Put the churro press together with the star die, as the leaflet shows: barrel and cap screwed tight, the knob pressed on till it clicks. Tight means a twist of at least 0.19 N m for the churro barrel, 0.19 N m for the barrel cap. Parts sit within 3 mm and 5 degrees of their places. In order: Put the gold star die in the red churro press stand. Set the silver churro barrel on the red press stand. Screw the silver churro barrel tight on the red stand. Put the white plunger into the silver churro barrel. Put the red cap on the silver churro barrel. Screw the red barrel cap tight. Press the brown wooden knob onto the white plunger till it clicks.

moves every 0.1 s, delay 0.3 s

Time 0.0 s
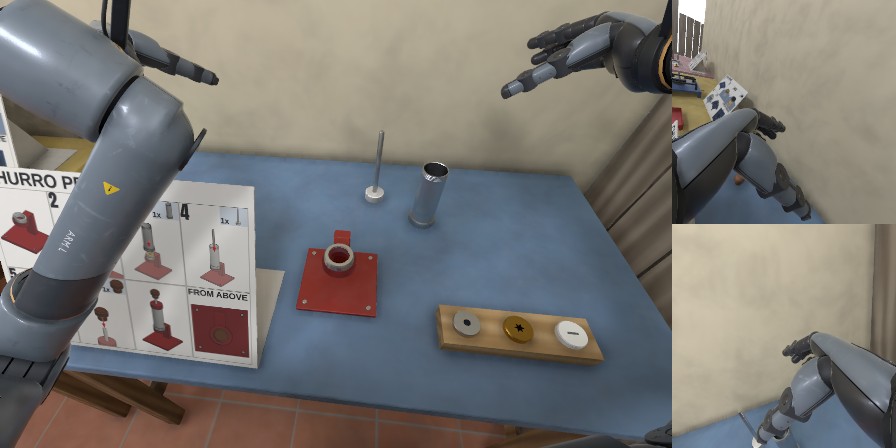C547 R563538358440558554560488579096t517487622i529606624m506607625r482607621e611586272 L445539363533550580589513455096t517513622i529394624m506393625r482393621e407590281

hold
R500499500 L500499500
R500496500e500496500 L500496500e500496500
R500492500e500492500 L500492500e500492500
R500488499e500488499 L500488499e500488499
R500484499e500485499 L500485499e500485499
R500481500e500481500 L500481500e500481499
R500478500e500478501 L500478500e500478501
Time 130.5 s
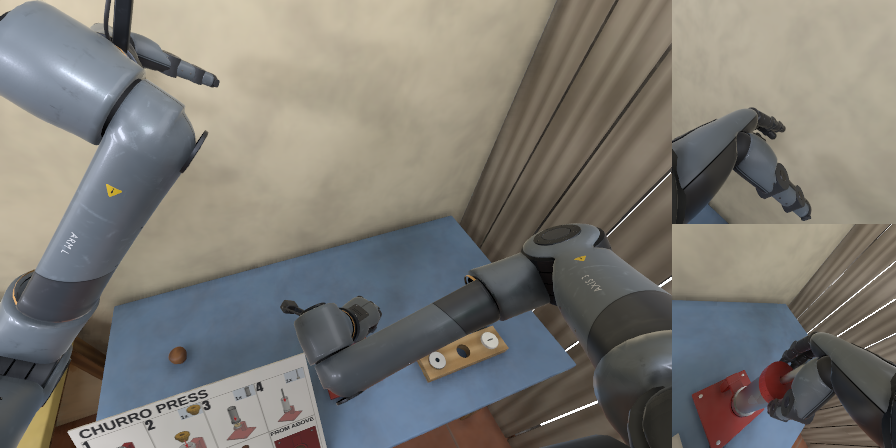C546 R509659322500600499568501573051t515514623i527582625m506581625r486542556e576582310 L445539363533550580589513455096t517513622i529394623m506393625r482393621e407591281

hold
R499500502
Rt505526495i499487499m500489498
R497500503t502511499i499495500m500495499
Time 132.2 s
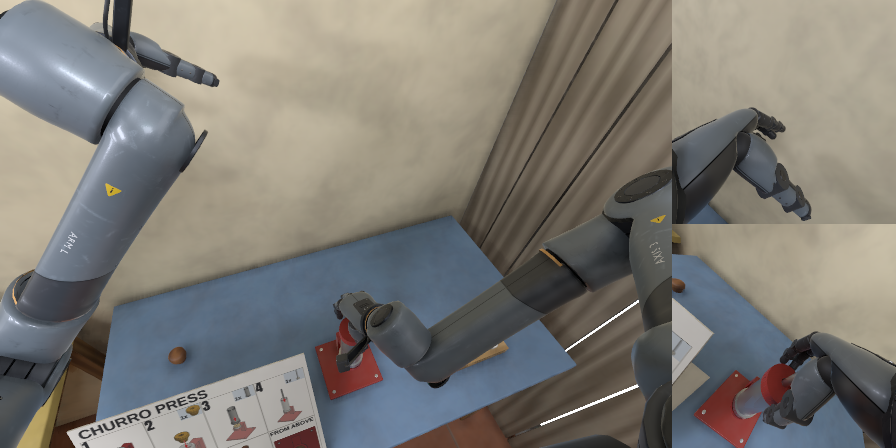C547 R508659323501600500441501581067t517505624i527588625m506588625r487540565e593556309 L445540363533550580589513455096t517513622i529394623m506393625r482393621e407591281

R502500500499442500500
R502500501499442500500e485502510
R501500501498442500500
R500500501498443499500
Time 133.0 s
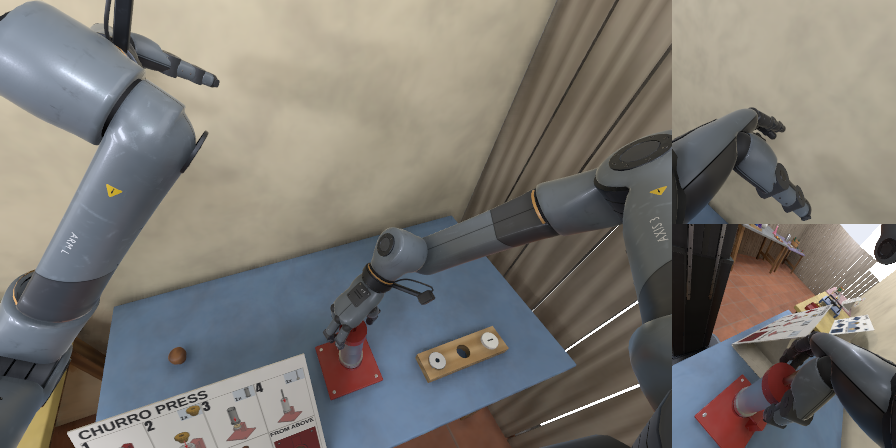C547 R509659322500600501437501422067t517505624i527588625m506588625r487540567e582552316 L445540363533551580589513455096t517513622i529394623m506393625r482393621e407591281

R499500501500462499500
R499500500500484499500
hold
hold
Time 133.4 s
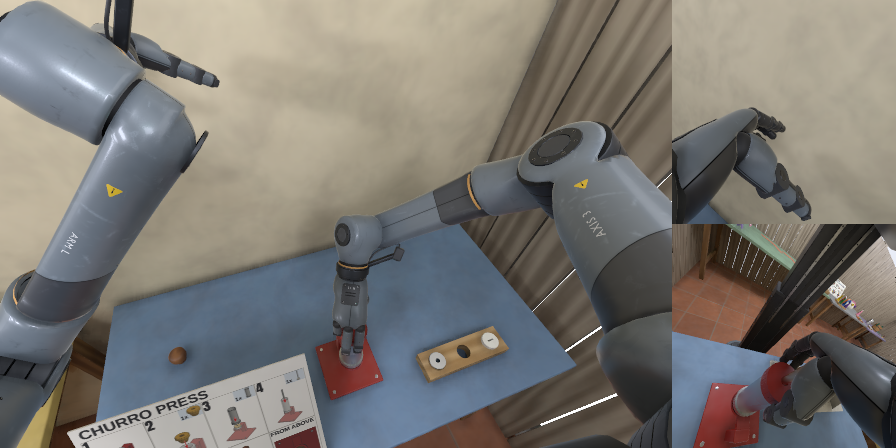C547 R509659323499600501496501400066t517505624i527588625m506588625r487540567e565554322 L445540363533551580589513455096t517513622i529394623m506393625r482393621e407591281

hold
hold
hold
hold
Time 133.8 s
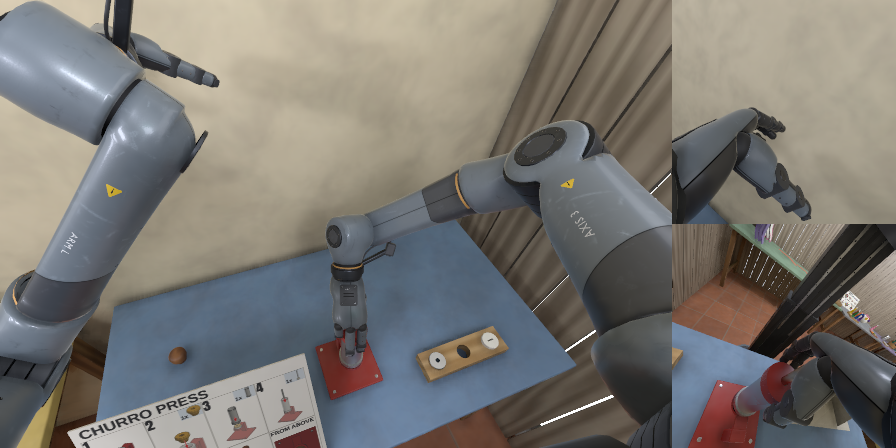C547 R509659323500600501499501400066t517505624i527588625m506588625r487540567e563554322 L445540363533551580589513455096t517513622i529394623m506393625r482393621e407591281

R499500499
hold
hold
hold
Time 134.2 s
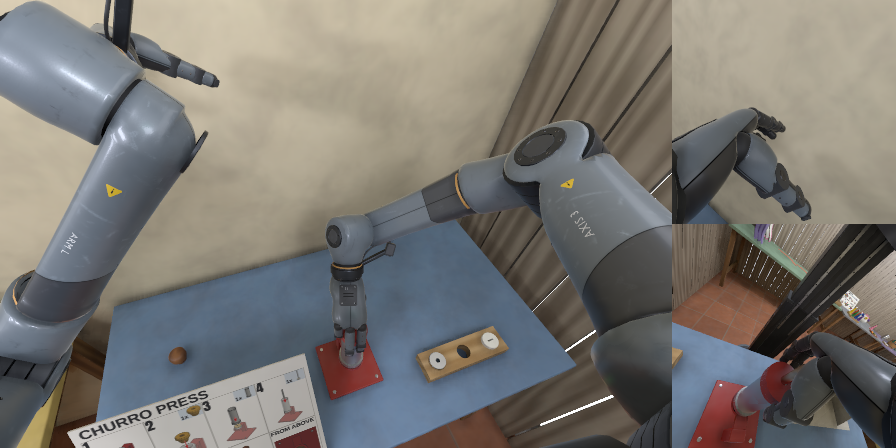C547 R509659323500600501499501400066t517505624i527588625m506588625r487540567e564554322 L445540363533551580589513455096t517513622i529394623m506393625r482393621e407591281

Rt500505500i500497500m500496500
Ri500496500m500495500
Rt500505500m500495500
Rt500504500i500496500m500495500
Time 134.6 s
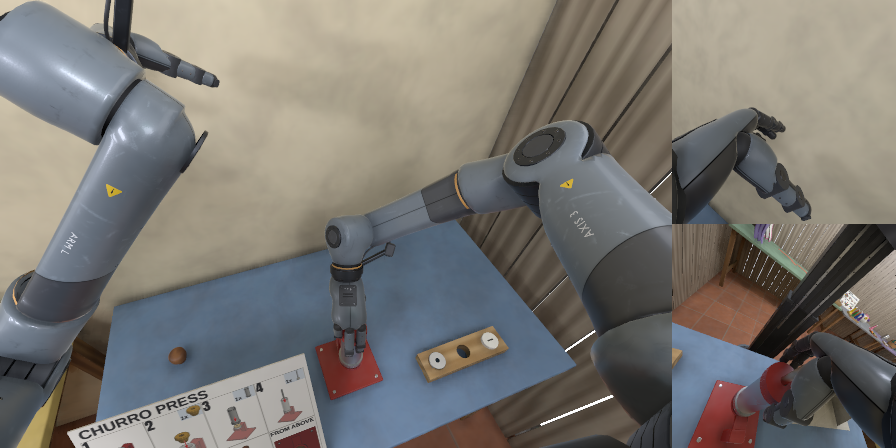C547 R509659323500600501499501400065t517506624i527587625m506587625r487540567e563554322 L445540363533551580589513455096t517513622i529394623m506393625r482393621e407591281

Rt500504500i500496500m500495500
Rt500499500i500496500m500499500
Rt500508500m500496499r500500499
Rt501520497i499492499m500491497r500500497
Rt502530494i499487498m500486496
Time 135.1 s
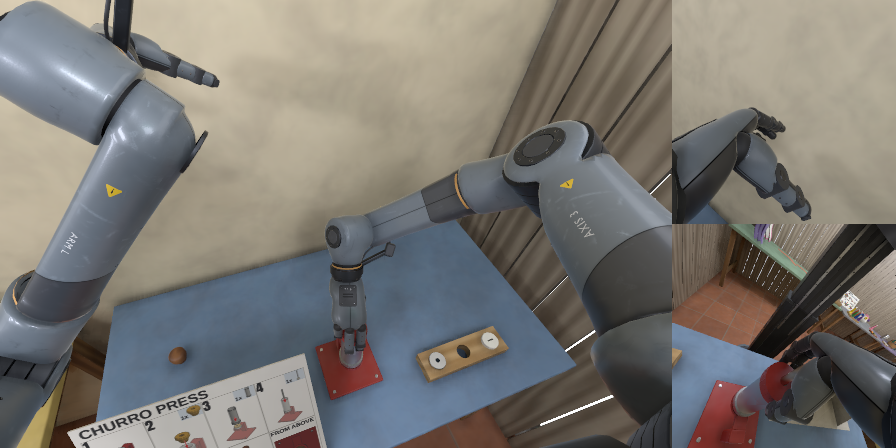C547 R509659323500600501499501400056t517510624i527583625m506582625r487540567e563554322 L445540363533551580589513455096t517513622i529394623m506393625r482393621e407591281

Rr500500497
R500499500500509500500t503529494i499484498m500483496r500500497
R500499499500531500500r500500497
R500500499500549500500r500500497e540498490
R501500499500556501500
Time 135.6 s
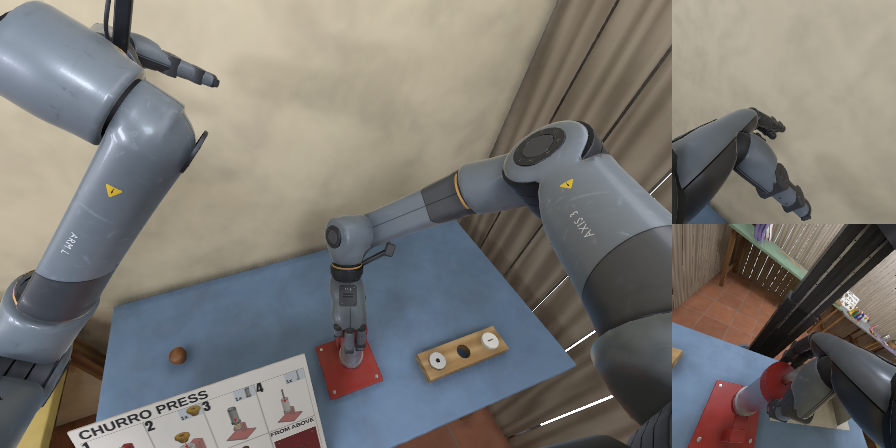C547 R509659323500600501494501400052t516514623i527582625m506581624r487540562e565554322 L445540363533551580589513455096t517513622i529394623m506393625r482393621e407591281

R501500498500558501500r500501497
R500500498500558501500
R499500498500558500500
R499500498500558500500r500501499
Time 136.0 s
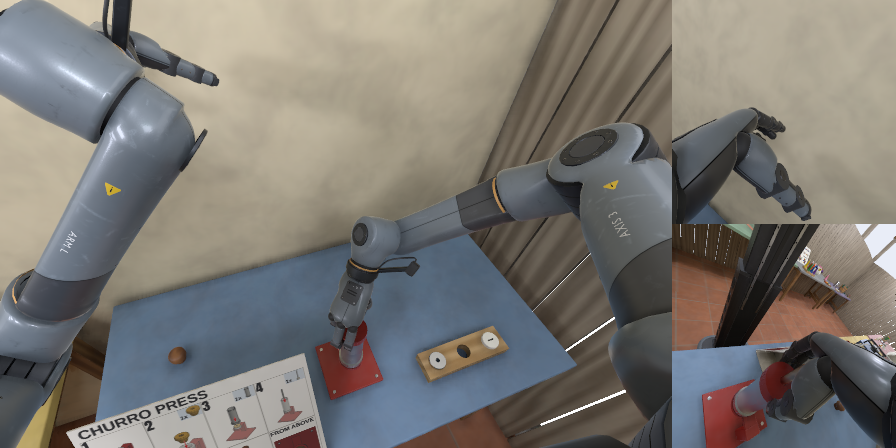C547 R508659323501600501433501426052t517513624i527582625m506581624r487540560e582552316 L445539363533551580588513455096t517513622i529394623m506393625r482393621e407590281

R498499498500557501500
R498499498501557501500
R498499498501557501500e503510497
R497499499501558500500
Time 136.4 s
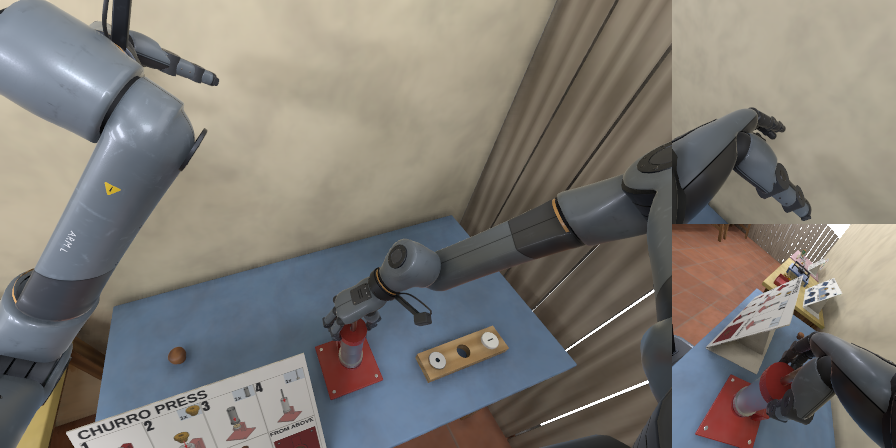C547 R508659323501600499401501515052t516512624i527581625m506580624r487542557e593549309 L445539363533551580588513455096t517513622i529394623m506393625r482393621e407591281

R497499499500557500500t504531494i499487499m500486497r500501499e490528504
R497499499501557500500e480533508
R497499499501557500500
R496499500501557500500e471541506
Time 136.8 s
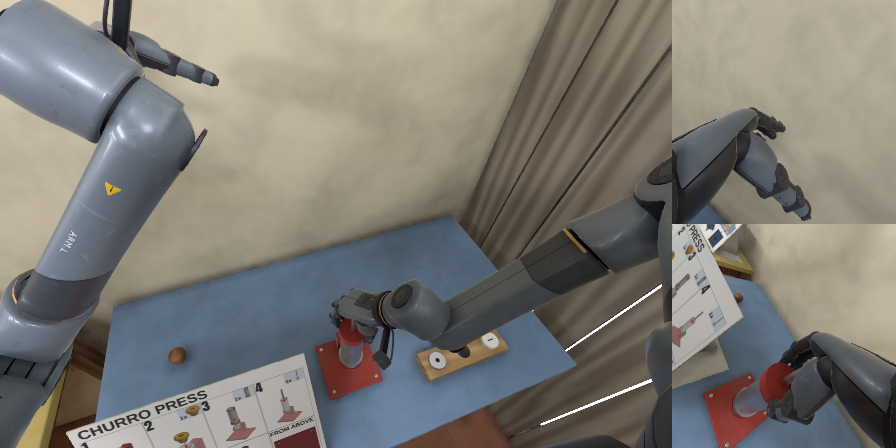C547 R508659323500600498447501585052t516512624i527581625m506580624r486542557e593556309 L445539363533551580589513455096t517513622i529394623m506393625r482393621e407591281

R496500500501557499500e468541504
R497500500501558499500e468542499
R497499500500549499500t506531494i499486498
R497499500500527499500
